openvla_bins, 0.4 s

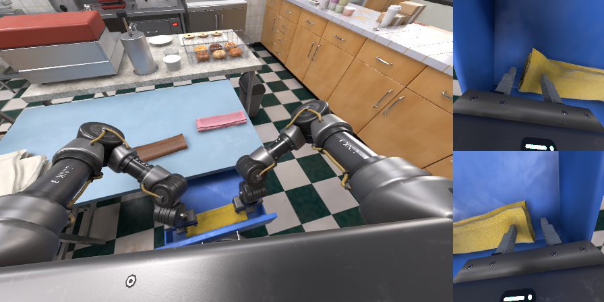R 78 260 673, -4 62 78, 96 -18 20, 50. L -162 312 633, 6 59 80, 96 -25 11, 50. Base. Head -6 54. Camera 1423, 0 -58 -81

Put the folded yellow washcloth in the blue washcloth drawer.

127 117 113 128 129 127 115 128 117 115 128 128 128 117 128 128 128 128 128
